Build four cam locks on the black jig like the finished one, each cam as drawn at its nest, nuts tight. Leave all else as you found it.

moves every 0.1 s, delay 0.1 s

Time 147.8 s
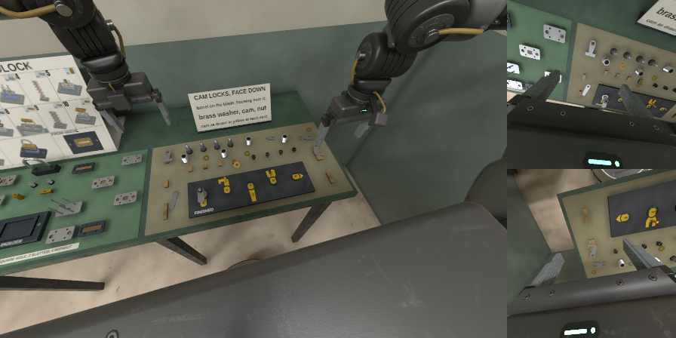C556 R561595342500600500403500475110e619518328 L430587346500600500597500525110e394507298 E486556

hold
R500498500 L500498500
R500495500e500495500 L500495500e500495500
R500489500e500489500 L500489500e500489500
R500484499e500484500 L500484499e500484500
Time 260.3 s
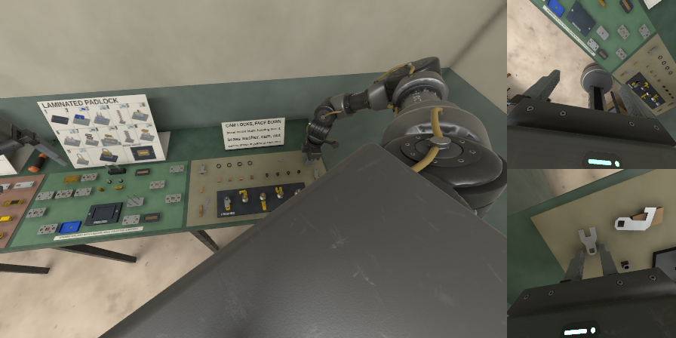C558 R566684381500600500504500400028e601568357 L383587304500600500581500558110e375502244 E464558

R500503499
R500502500
R500501500
Re499498501
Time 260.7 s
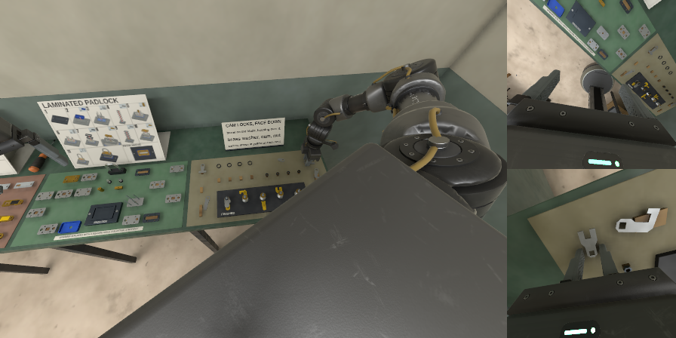C558 R566685381500600500504500400028e600569358 L383586304500600500581500558110e375502244 E464558

R500500500500500500481
hold
hold
hold
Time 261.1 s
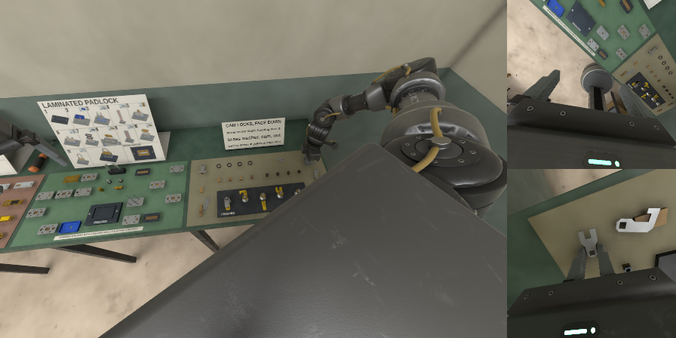C558 R566685381500600500504500400018e600569358 L383587304500600500581500558110e375502244 E464558

hold
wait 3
R500494500
R500486500
R500475500
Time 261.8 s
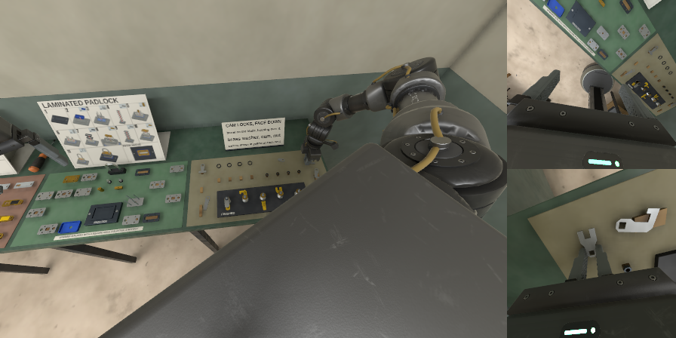C558 R567683381500600500504500400017e601567357 L383587304500600500581500558110e375502244 E464558

R499469499500499500500
R496470495500494500500
R492475489500487500500
R485485481500480500500
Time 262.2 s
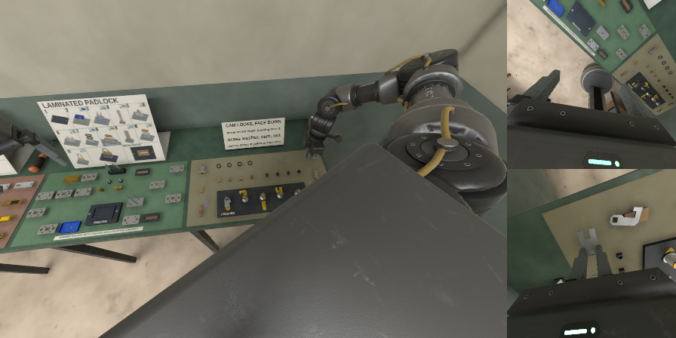C558 R566673380500600500507500400017e605562356 L383586304500600500581500558110e375502244 E464558

R479494474500474500500
R472499466499465500500e488500508
R468501460499457500500
R466500457500451500500
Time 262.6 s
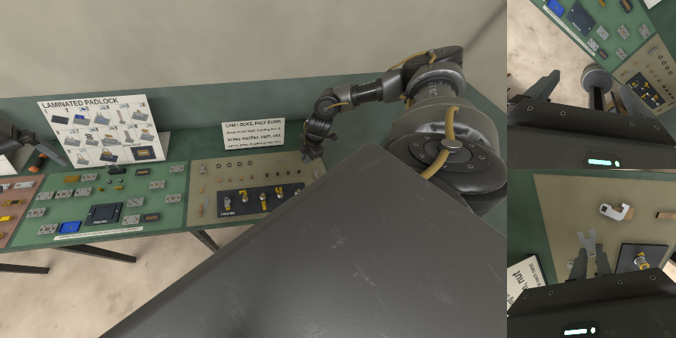C558 R557669370500600500545500411017e604561357 L383587304500600500581500558110e375502244 E464558

R466500455500450500500
R467500457500453500500
R469500460500457500500e463511515
R473500466500465500500
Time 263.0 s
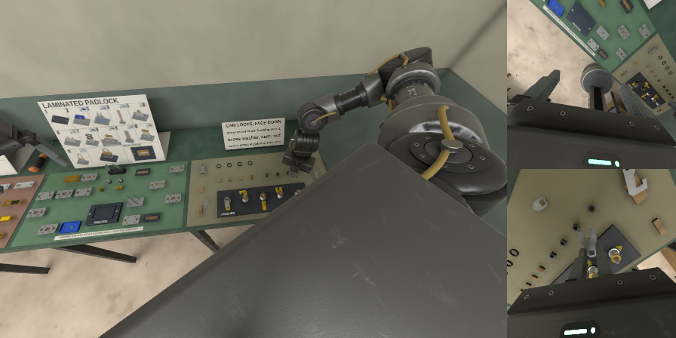C558 R541669349500600500595500470017e589567364 L383587304500600500581500558110e375502244 E464558

R478500473500474500500
R484500479499482500500
R488500484499488500500
R493502490500493500500
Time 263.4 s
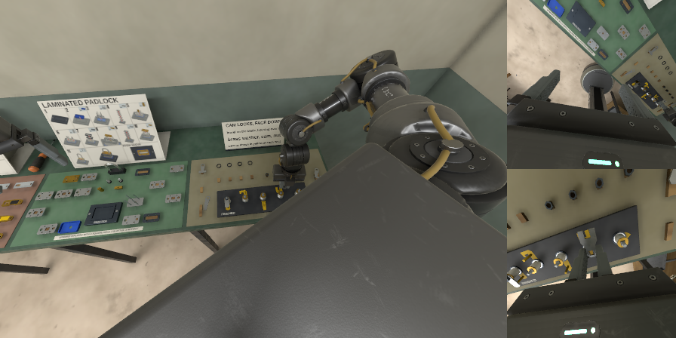C558 R533669339500600500600500503017e580569367 L383586304500600500581500558110e375502244 E464558

R496505495500496500500
R498504498
hold
hold
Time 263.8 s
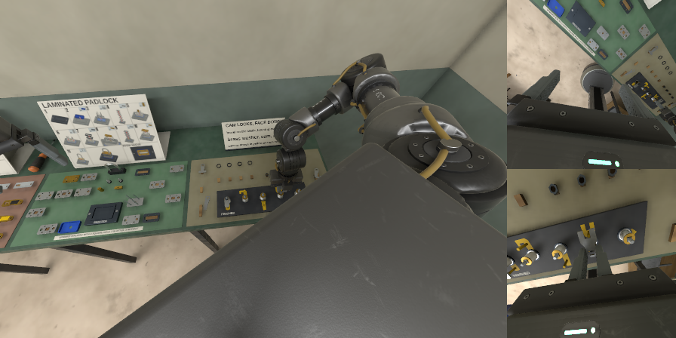C558 R531670336500600500599500511017e576571367 L383586304500600500581500558110e375502244 E464558

hold
R500501499
R500503499
R500504500
R500504500
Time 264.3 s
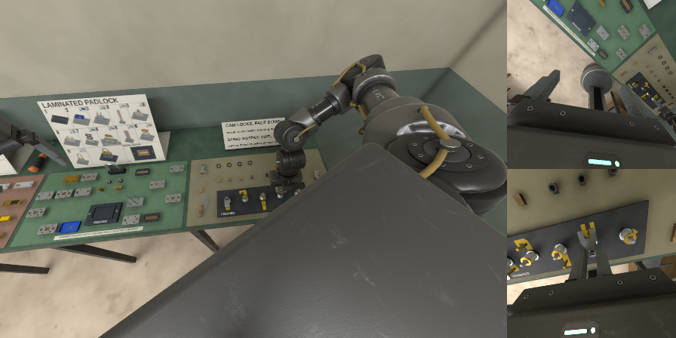C558 R531671336500600500599500511017e576572367 L383586304500600500581500558110e375502244 E464558

R500503500
R500503500
hold
hold
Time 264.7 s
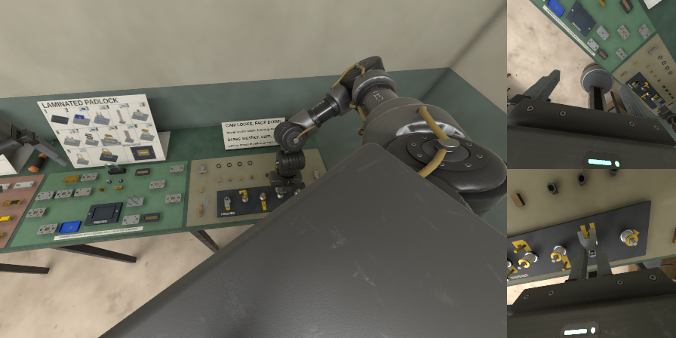C558 R531673336500600500599500511017e576573367 L383586304500600500581500558110e375502244 E464558

hold
R500502500
R500504500
R500505500
R500505500
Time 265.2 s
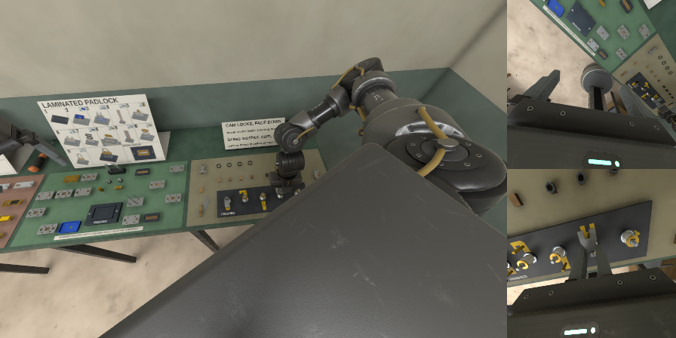C558 R531674336500600500599500511017e576573367 L383586304500600500581500558110e375502244 E464558

R500505499
R500504499
hold
hold
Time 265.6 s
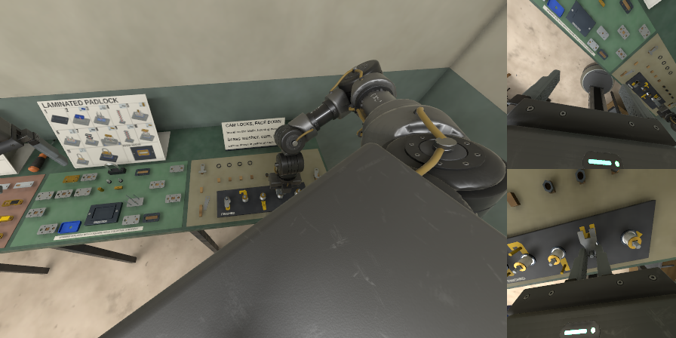C558 R531675336500600500599500511017e575575366 L383586304500600500581500558110e375502244 E464558

R500501500500499500510
R500501500500499500508
R500501500500500500500
hold
hold
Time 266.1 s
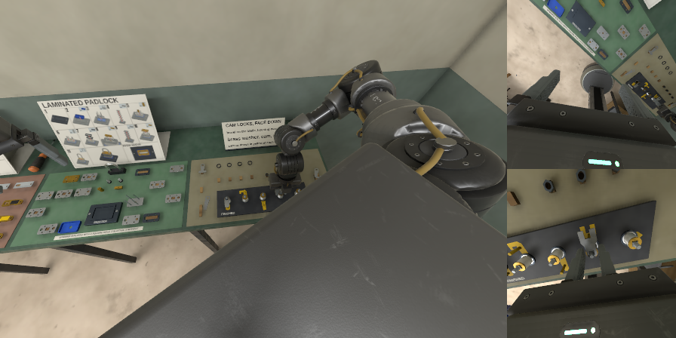C558 R531676336500600500599500511025e575575366 L383586304500600500581500558110e375502244 E464558

R500499500
hold
hold
hold
R500493501500499500500
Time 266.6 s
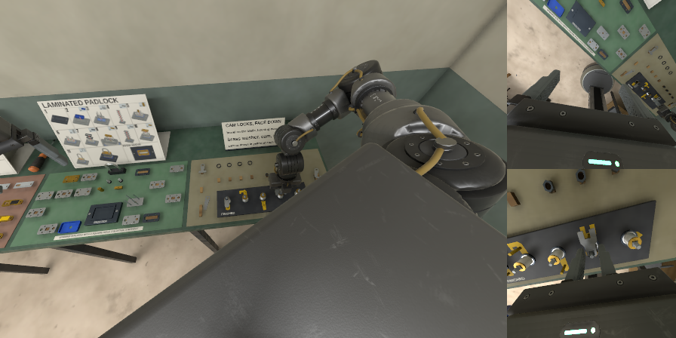C558 R531676336500600500599500511025e575575366 L383586304500600500581500558110e375502244 E464558

R501487502500497500503
R502484510500492500500
R503485520500486500500
R505491531500479500500e513482500
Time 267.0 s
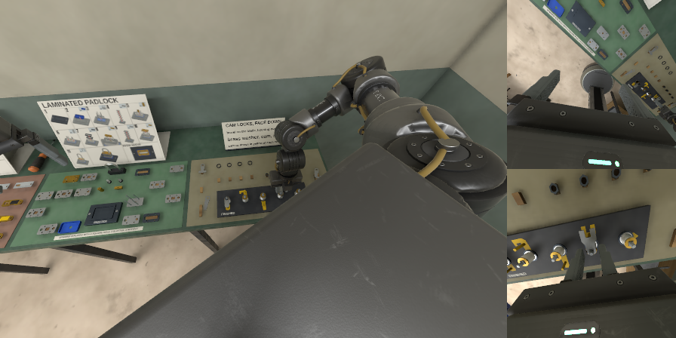C558 R531671338500600500599500517028e577572367 L383586304500600500581500558110e375502244 E464558

R505497540500473500500e513482500
R507500550500465500500
R508500555500460500500
R507500553500460500500
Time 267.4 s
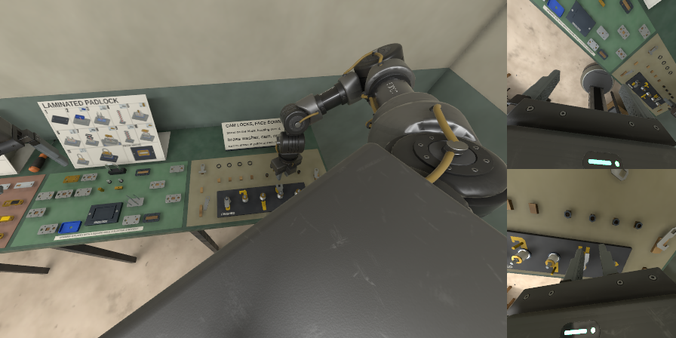C558 R534669357500600499580500560028e583564366 L383587304500600500581500558110e375502244 E464558

R506499549501463500500
R506500541501470500500
R505502534501476500500
R503511524500481500500
